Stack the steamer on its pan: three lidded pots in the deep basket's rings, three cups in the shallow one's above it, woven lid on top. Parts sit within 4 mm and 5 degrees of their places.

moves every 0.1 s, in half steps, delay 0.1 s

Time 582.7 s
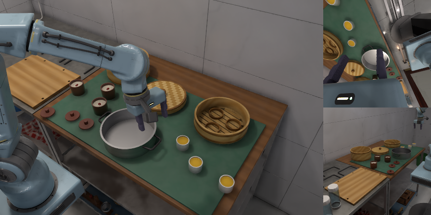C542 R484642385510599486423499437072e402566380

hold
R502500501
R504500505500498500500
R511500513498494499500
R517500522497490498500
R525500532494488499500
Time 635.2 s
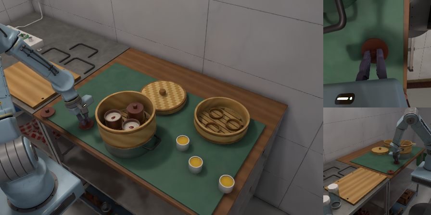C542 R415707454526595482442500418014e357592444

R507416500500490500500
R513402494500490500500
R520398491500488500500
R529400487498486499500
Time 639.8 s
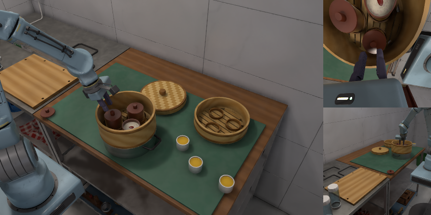C542 R444671438530595493476501403025e377568408

R416496539499488502500e480494467
R405510541499486502500
R404522543500484500500
R403530542500484500500
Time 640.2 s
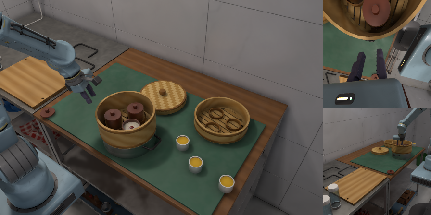C542 R427669446531595496485501401029e373567400

R403536542500484500500
R404540543500484500500
R407544542499484502500
R407548542499484502500
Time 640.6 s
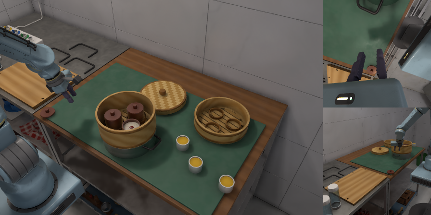C542 R406676456532595500497500400029e361570406

R410550542500482500500
R410552542500484500500
R413554541500484500500
R417558537499484502500
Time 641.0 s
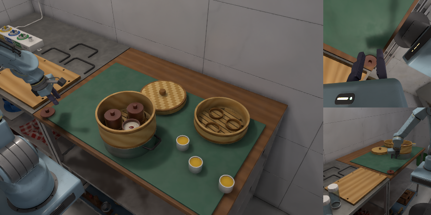C542 R386687465532595503510499400029e348577414

R426558535501486503500
R450546526502490501500
R471532513502492501500
R488516504
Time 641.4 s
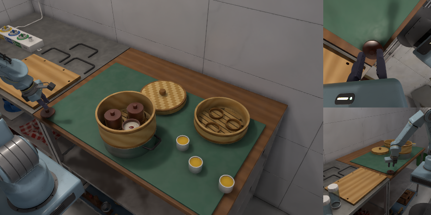C542 R371699472531595505520499402029e337586421

hold
R500500500
hold
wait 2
R502512501e490512508
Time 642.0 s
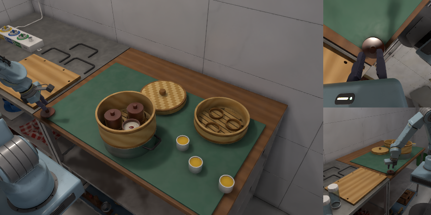C542 R369701472531595507522500402029e336587423

R501524503e483520518
R499528506e483522520
R499526506e489520519
R499518506e494516515
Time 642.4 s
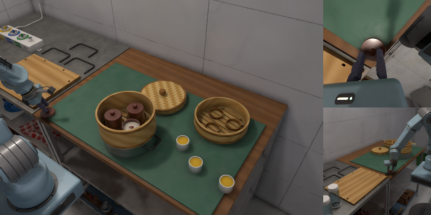C542 R369705473531595507522500402029e334590426

R499510506e497508510
Re500504504
hold
R500500500500500500479
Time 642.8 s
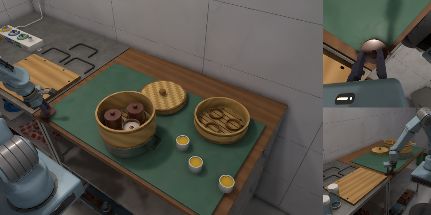C542 R369708474531595507522500402029e333593428

hold
hold
hold
hold
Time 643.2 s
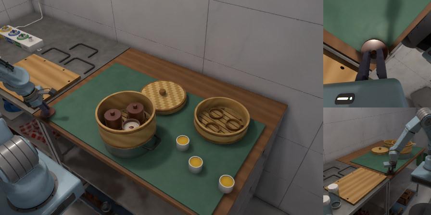C542 R369708474531595507522500402015e333593428

hold
hold
hold
R501486498500502500500
R505468496500504500500
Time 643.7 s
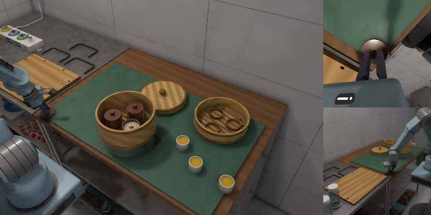C542 R369708474531595507522500402014e333593428

R518444490500508500500
R536426482497512501500
R553422473497514501500
R563428468500514500500
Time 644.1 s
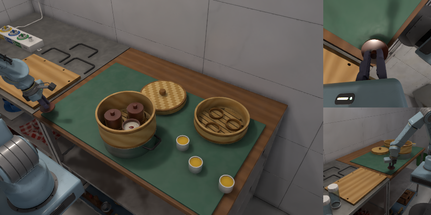C542 R373696472531595504516499401014e337586421

R571434463501514498500
R577440460498514499500
R582446460498514499500
R585450460500514500500
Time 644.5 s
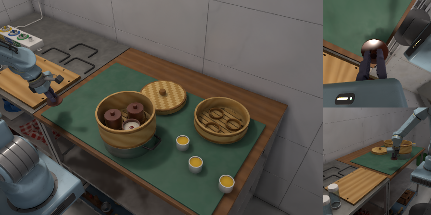C542 R388682464531595501505499400014e348576410

R587454456500514500500
R587458456498514499500
R587462456499514497500
R587464456501514498500e541486474
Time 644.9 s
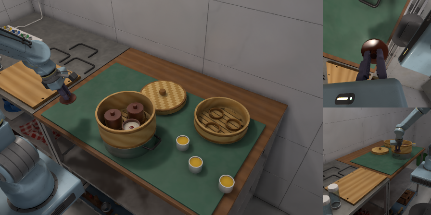C542 R407672455530595497494499400014e360570402

R588468457500514500500
R591470457498514499500
R592474455498514499500
R589476456501514498500
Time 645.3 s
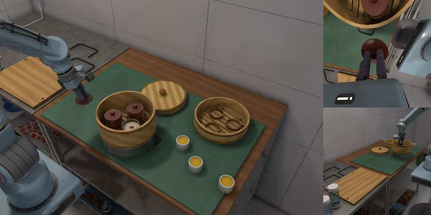C542 R426665445530595494484499401014e370567397

R580482459501512498500e536496494
R567488466500512500500e539496493
R561490471498510499500e543498491
R556494473500508500500e527500505
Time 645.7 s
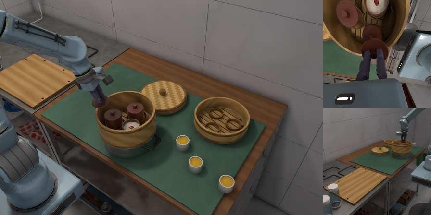C542 R443661436529595491474499403014e380565394

R547500477500506500500e505504526
R545500480501506498500e497506540
R545500480501508498500e499508544
R547508477500508500500e505512554
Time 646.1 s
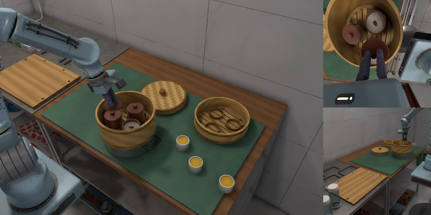C542 R455660430529595490469499405014e383566398

R549520476500508500500e512518565
R549524476500508500500e519522565
R536526482500506500500e522518553
R520526491500506500500e519512535
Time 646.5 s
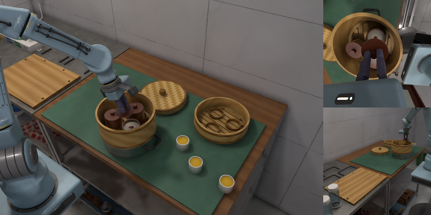C542 R465663425528595488463499407014e386569412

R508518495
R501508498
hold
hold
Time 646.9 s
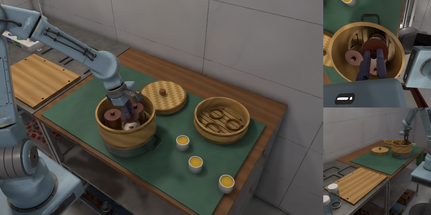C542 R468667424527595487460499408014e389571416

R500500500
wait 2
R500510500
R501522498501500498500
R500536500
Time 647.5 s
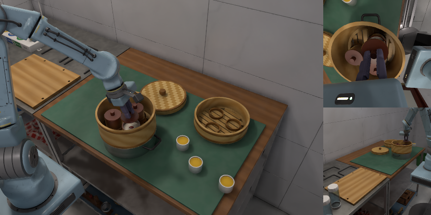C542 R468668424527595487460499408014e389571417

R500542500
R500536500
R500524500
R498514499
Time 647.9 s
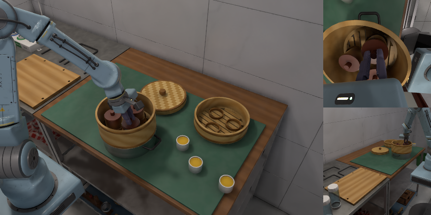C542 R468676424528595487460500408014e393574421

R500508500
hold
R500500500
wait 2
R500500500500500500510
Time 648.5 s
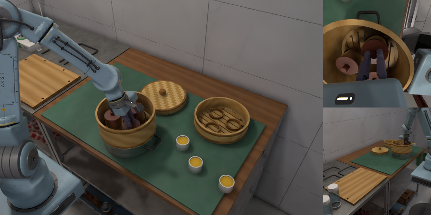C542 R468679423528595488460500408014e394574422

hold
hold
hold
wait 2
R499486497
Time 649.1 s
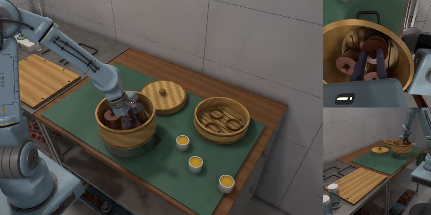C542 R468679423528595488460500408025e394574422

R500468493499498497500
R502442489501488494500
R504428489501482491500
R508436484500482493500
